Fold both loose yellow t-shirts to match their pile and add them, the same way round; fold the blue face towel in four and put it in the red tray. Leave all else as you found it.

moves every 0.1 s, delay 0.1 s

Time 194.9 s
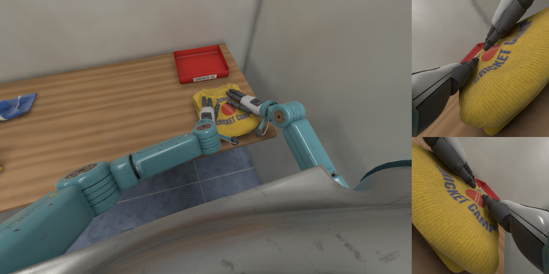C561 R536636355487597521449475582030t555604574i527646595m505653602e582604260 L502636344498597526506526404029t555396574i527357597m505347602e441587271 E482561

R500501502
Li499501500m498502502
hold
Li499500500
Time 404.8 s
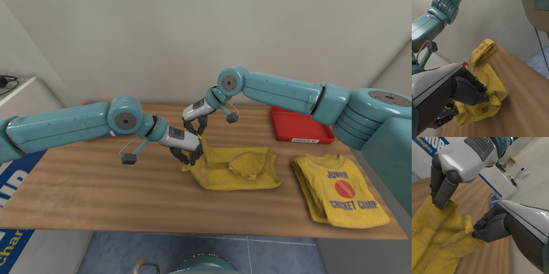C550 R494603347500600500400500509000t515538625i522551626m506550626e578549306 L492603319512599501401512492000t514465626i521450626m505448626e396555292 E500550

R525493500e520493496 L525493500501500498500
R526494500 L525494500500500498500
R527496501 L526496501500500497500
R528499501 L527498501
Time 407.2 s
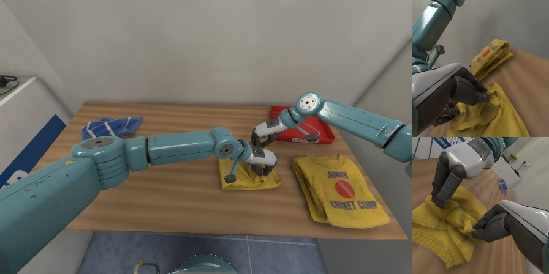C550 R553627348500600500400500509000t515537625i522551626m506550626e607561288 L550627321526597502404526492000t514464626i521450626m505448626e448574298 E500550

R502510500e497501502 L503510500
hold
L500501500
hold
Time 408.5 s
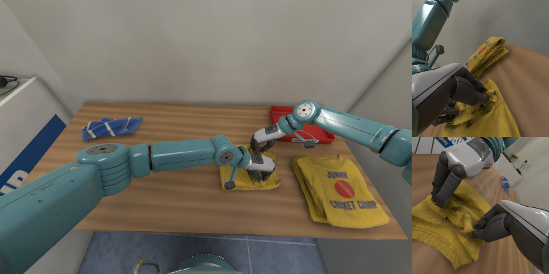C550 R553632347500600500400500509000t515537625i522551626m506550626e606561288 L550632319526596502404526492000t514464626i521450626m505448626e447576297 E500550

R503500499t503529487i498483492m499494495 L503500500t504469486i498517492m500506495
R504500500t501505496i499502498m498510499 L504500501t502493496i500497499m499492499
R503500500t500487499i500519500m499518500 L503500501t501512499i500481500m500484500
R503500500t501482500i501520500m500521500 L503500501t501517499i500480500m500481500
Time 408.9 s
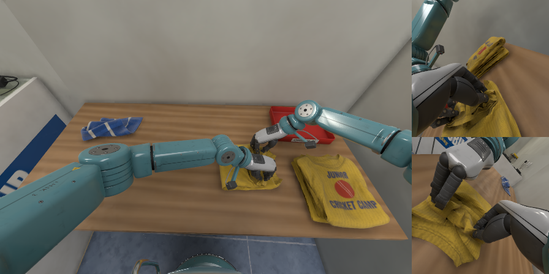C550 R554632347500600500400500509005t514537623i521556625m504559625e607561287 L551632320526596502404526492007t515464624i521444626m504440625e449576297 E500550

R503500500t501480500i501520499 L503500500t500518500i499480499m500485500
R503500500t500491500i500508499m500507499 L503500500t500508500i500492499m500493500
R503500500t500498500i500502500m500501500 L503500500i500498500m500499500
R503500500 L503500500
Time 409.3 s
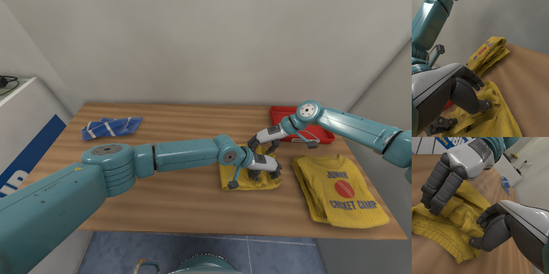C550 R555632347500600500400500509038t515520624i521574625m504573625e607561287 L553632320526596502404526492038t515480624i521426625m504427625e450576297 E500550

R504500500 L503500500i500501500
R504500500i500499500 L503500501t500499500
R504500500 L503500501
R503500499 L503501500
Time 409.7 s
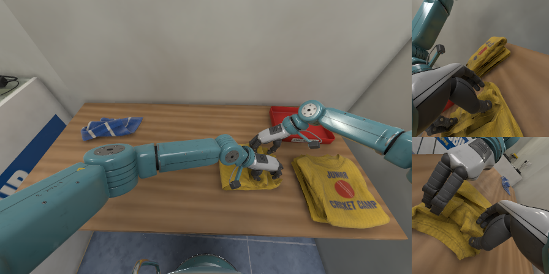C550 R556632347500600500400500509037t515521624i521573625m504572626e608561287 L554632320526596502404526492037t515479624i521427625m504427625e451576297 E500550

R503500499 L503501500
L503500500
hold
L500500500
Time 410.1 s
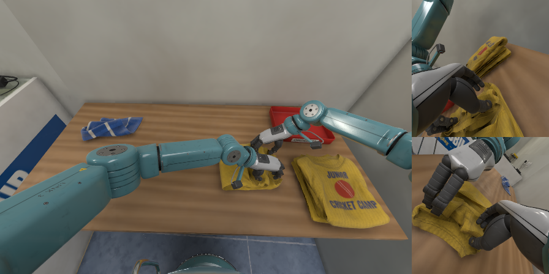C550 R557632347500600500400500509037t515521624i521573625m504572626e608561286 L555632320526596502404526492037t515479624i521427625m504427625e453576296 E500550

hold
R500499500 L499499500
R500490501500500498500 L500490500
R499479501499500495500 L500479500500500498500
R498475501499500493500 L500475500501500497500e490490508
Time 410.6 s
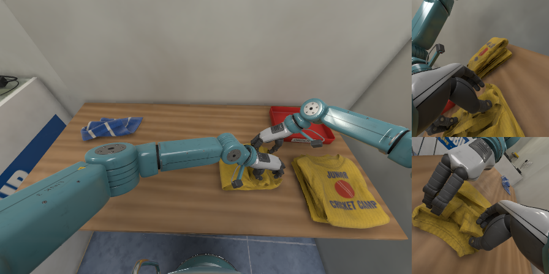C550 R557629347502600500400502509037t515521624i521573625m504572626e609561286 L555629320527596502404527492037t515479624i521427625m504427625e452575297 E500550

R498478501499500492500 L498479500501500496500e490492507
R494487501499500491500 L494488501500500495500
R487495502499500490500 L490495501500500494500
R477501502499500489500 L482500502500500494500
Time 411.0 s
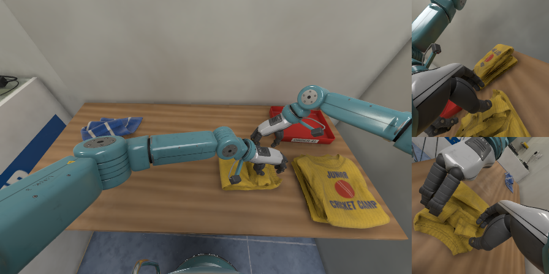C550 R555621347516599498402516509037t515521624i521573625m504572626e607554290 L553621320534594503406534492036t515479624i521427625m504427625e445573299 E500550

R470502502499500490500e477493519 L475501504500500494500
R467502502499500491500 L472501504500500494500
R469502502500500492500 L474501503500500495500
R480502500500500495500 L483500502
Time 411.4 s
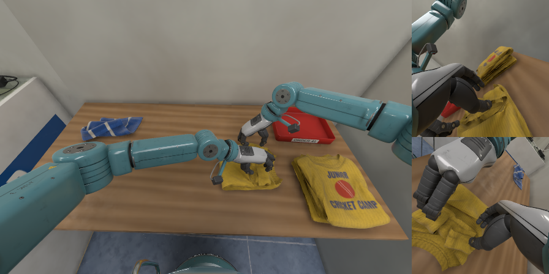C550 R543622348530595497405530509037t515521624i521573625m504572626e597552298 L542621322542591503409542492036t515479624i521427625m504427625e434576297 E500550

R492501500
R500500500 L500501500500500500500
hold
hold
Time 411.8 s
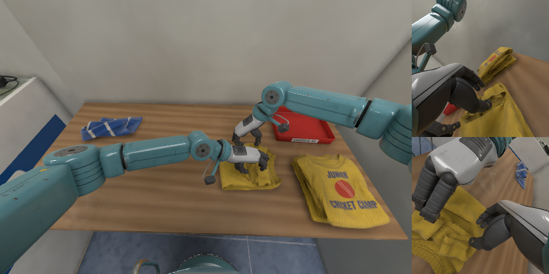C550 R541622348531595497405531509037t515521624i521573625m504572626e595552299 L541621322542591503410542492036t515479624i521427625m504427625e432577297 E500550

R502503499 L501503500
R505506498 L503507500
R507508498 L504510500
R508508498 L505510500
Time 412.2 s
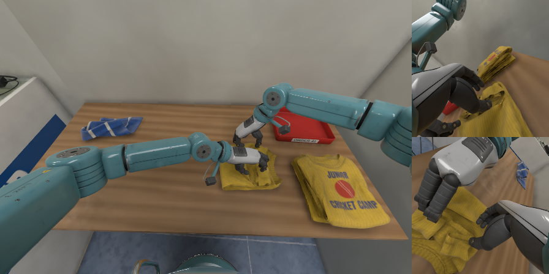C550 R543624347531595497405531509037t515521624i521573625m504572626e596553298 L542624322542591503410542492036t515479624i521427625m504427625e433578296 E500550

R509508498 L506509500
R509507498 L507508500
R510505499 L508506500
R512504500 L510504500
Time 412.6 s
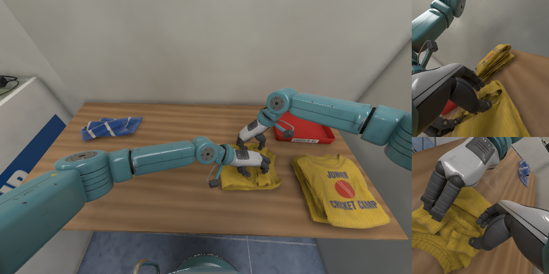C550 R547627347531595497405531509037t515521624i521573625m504572626e598554296 L545627322542591503410542492036t515479624i521427625m504427625e437580295 E500550

R514503500 L512503500
R515502500 L515503500
R515502500 L516503500
R515502500 L516502500e516497501
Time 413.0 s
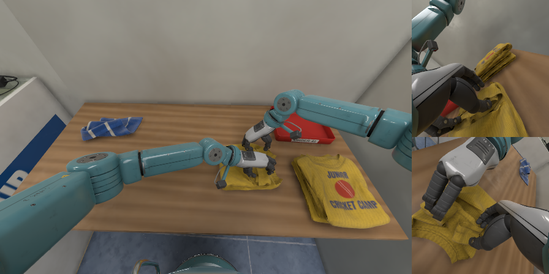C550 R553628347531595497405531509037t515521624i521573625m504572626e601554294 L550629322542591503410542492036t515479624i521427625m504427625e443581294 E500550

R515503500 L516501500
R516502500 L516501500
R515502500 L517501500
R515502500e506497497 L517500500
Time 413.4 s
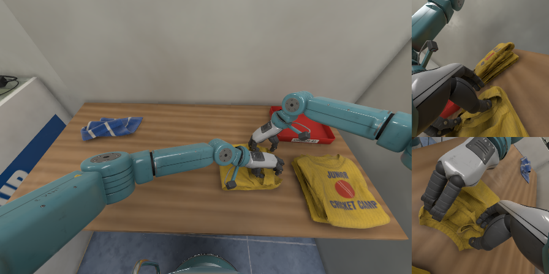C550 R559629347531595497405531509037t515521624i521573625m504572626e604555292 L557629322542591503410542492036t515479624i521427625m504427625e451580294 E500550

R515502500 L516500500
R516501501 L516501500
R517501500 L516501500
R518501500 L515500500
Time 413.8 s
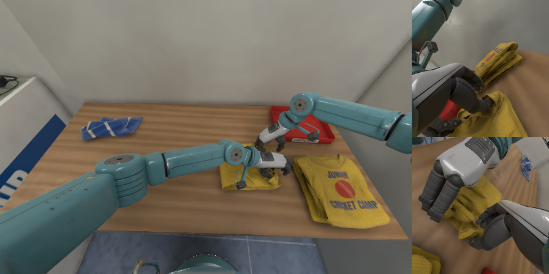C550 R566629347531595497405531509037t515521624i521573625m504572626e607554290 L564629322542591503410542492036t515479624i521427625m504427625e458580292 E500550

R518501500 L514499501
R518501500 L514499500
R515501500 L512499500
R511500500 L508499500
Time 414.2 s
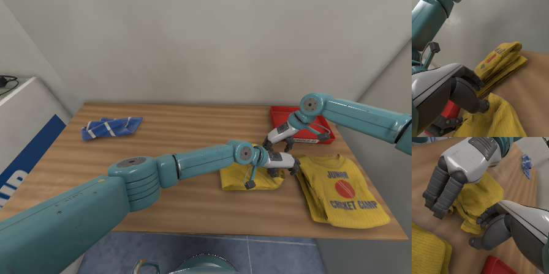C550 R573630347531595497405531509037t515521624i521573625m504572626e609554288 L570629322542591503410542492036t515479624i521427625m504427625e465579290 E500550

R507498500 L505498500
R504496500 L503496500
R503492500 L502492500
R502489500 L501490500
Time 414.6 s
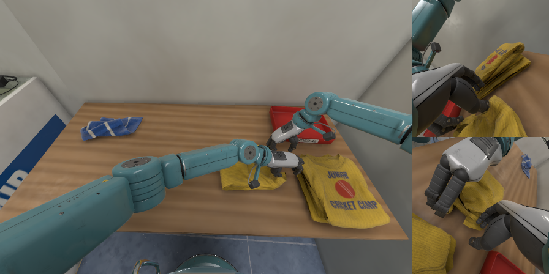C550 R575628347531595497405531509037t515521624i521573625m504572626e611553287 L572627322542591503410542492036t515479624i521427625m504427625e466578291 E500550

R501487500 L501488500
R501486500 L501487500
R501486500 L501486500
R500487500 L500488500e496490507
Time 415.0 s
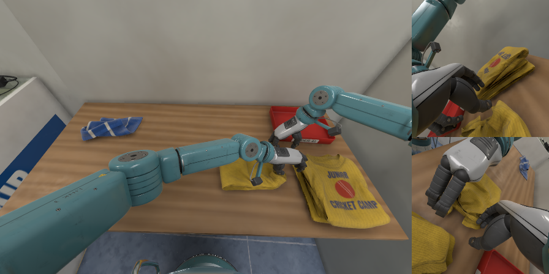C550 R576622347531595497405531509037t515521624i521573625m504572626e612551287 L572622322542591503410542492036t515479624i521427625m504427625e465575293 E500550

R500491500 L500492500
hold
L500500500
hold
R499500500t500502500i500498500m500498500 Lt500498500i500501500m500502500
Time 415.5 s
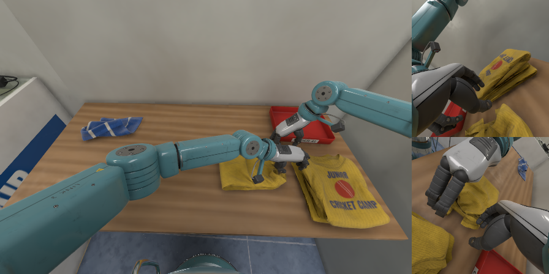C550 R576620347531595497405531509037t515521624i521573625m504572626e612550287 L572620322542591503410542492036t515479624i521427625m504427625e464573295 E500550

R496498500500499500500t500503500 L496498499499496502500m500501500
R493496501500498500500t500501500 L492496498498493504500t500492499i500505500m500502500
R490495502500497499500t500503500i500498500m500498500 L490495496497491505500t500499500i500500501m500500501
R489495502500497499500t500501500i500499500m500500499 L490495496496490505500t500494499i500504499m500503499
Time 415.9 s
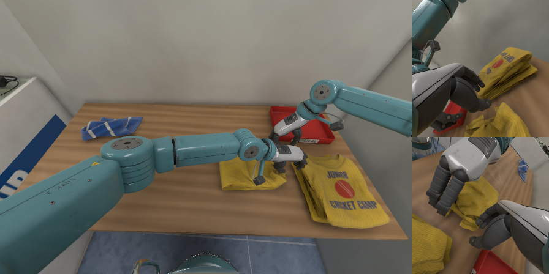C550 R573619347531595498405532506032t515523624i521570625m504570626e611550288 L569619321537593505409538484029t515474624i521430625m504429625e461570298 E500550

R489494502500497499500 L490494496496489505500t500503501i500499500m500501500
R489494502500497499500t500499500i500501500m500501500e494494507 L488494496496488506500
R488494502500496499500 L488494496496487506500
R487494501500496499500 L487495497496487506500m500499500
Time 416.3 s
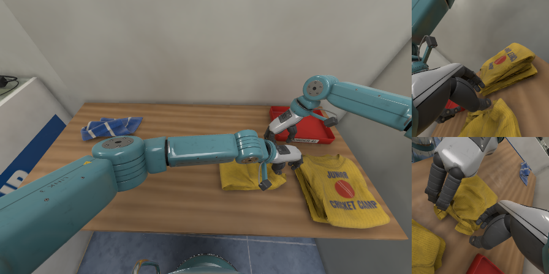C550 R569617348533594499406533502032t515523624i521570625m504571625e609548290 L565616319530595505410530469031t515476625i521430625m504430625e457571298 E500550

R486495501500496499500 L487495497496487507500
R486495502500497499500 L487495497496486507500e498496502
R486495502500496499500 L487495497496486507500e499490505
R485495502500496499500 L486495497495485507500e501491505
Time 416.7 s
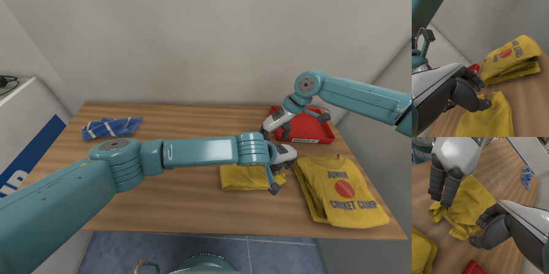C550 R563614349534594502406534496033t515523624i521571625m504571625e605547293 L558614318519598505417518447032t515477625i521429625m504429625e455572299 E500550

R485496502500496499500 L485496498495485508500
R484496502500496499500 L485496498495485508500
R484497502500495499500 L486496498495485508500
R484498501500495499500 L486498498495484508500
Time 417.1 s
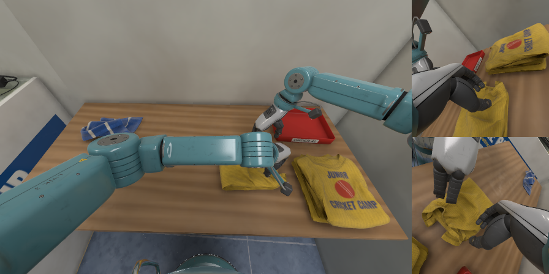C550 R557613349536593503407536491033t515523624i521571625m504571625e602547296 L552613317509600501428507431032t515477625i521429625m504429625e456570299 E500550

R484498501500496499500 L486499499495484509500e508488504
R484498501500496499500 L485499499495484508500e508484506
R483499501500495499500 L484499501495483507500e505490503
R482500501500495499500 L484500501494482504500e502498500
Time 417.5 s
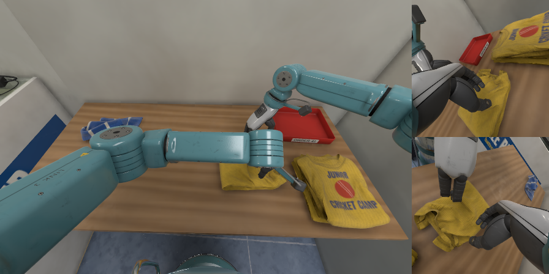C550 R549612350537593506409537484033t515523624i521571625m504571625e596546299 L544612317497600493449493414032t515477625i521429625m504429625e459566300 E500550

R482501501501495499500 L484501501494482502500
R482502501501495499500 L483502501495482501500e496500501
R482502501500495499500 L482502501495481501500e495495504
R482503501500495499500 L482502501495481501500e494496504
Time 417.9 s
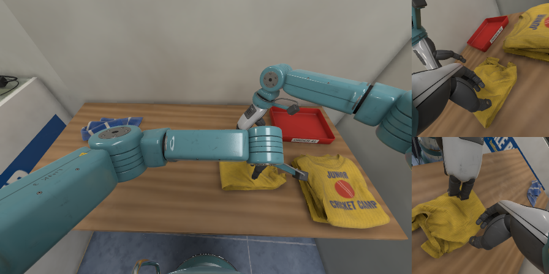C550 R543613351538592509410539479033t515523624i521571625m504571625e591547302 L538613317498599485471486405032t515477625i521429625m504429625e458566301 E500550

R481503501500495499500 L482503501494481501500e494494504
R482503501501495499500 L483504500494482500500e494495503
R482504500501495499500 L484504501495482500500e494495503
R483505500500495499500 L484505501495482501500e494495503
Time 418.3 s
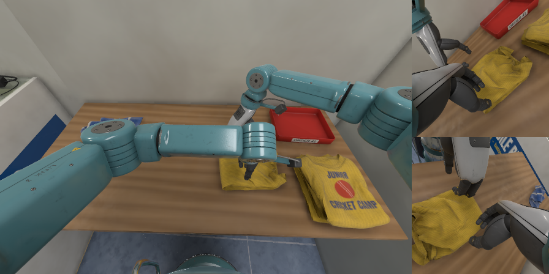C550 R535614351538592513413540472033t515523624i521571625m504571625e585547304 L531614317503597477498478403032t515477625i521429625m504429625e455564302 E500550

R483505500500495499500 L485504501495482501500e495497502
R484504500500495499500 L486504501495482500500e495502500
R485504500501495499500 L486505500494482500500e495501501
R486505500501495499500 L487506500494482501500e496497502
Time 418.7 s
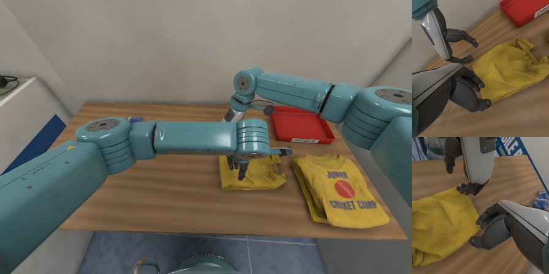C550 R527616351539591516416542465033t515523624i521571625m504571625e576549306 L524616317511595471527469409032t515477625i521429625m504429625e452563303 E500550

R487506500500495500500 L489505501496483500500e496498502
R489505500500496500500 L490505501497484499500e495498502
R489505499500496500500 L491506501497484499500e495497502
R490506499500497500500 L491506501498484499500e495500500
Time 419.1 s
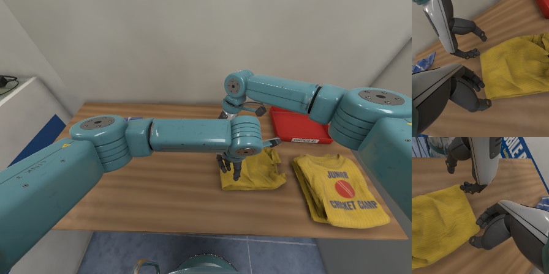C550 R522618351538591519419542460033t515523624i521571625m504571625e571550307 L520618317519593469548464420032t515477625i521429625m504429625e450562304 E500550

R491508499500497500500 L492507501498484499500e495505498
R492508499500497500500 L493508500498485499500e495508498
R492508499500497500500 L493508501498486499500
R493508499500497500500 L493508502499486499500
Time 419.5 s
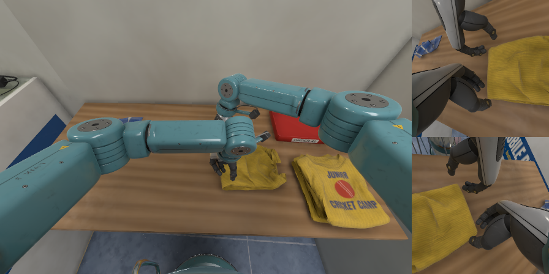C550 R519621351537591520420542457033t515523624i521571625m504571625e568551307 L517621317526592472562461432032t515477625i521429625m504429625e449564303 E500550

R493508499500497500500 L494508502499487499500
R494508499500497500500 L495508501499488498500
R494507499501497500500 L496508501499489498500
R495507498 L497507501499490499500
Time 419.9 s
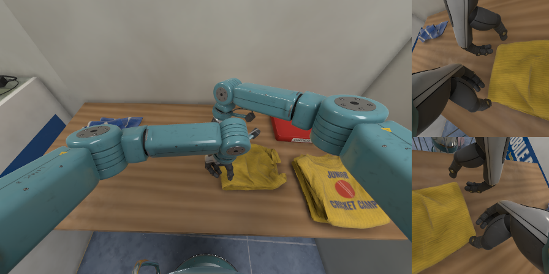C550 R516624351536591522423542453033t515523624i521571625m504571625e564554307 L515624318534591476574458447032t515477625i521429625m504429625e446568302 E500550

R497504499500499500500 L498505500499493500500
hold
L500500500
R500500500
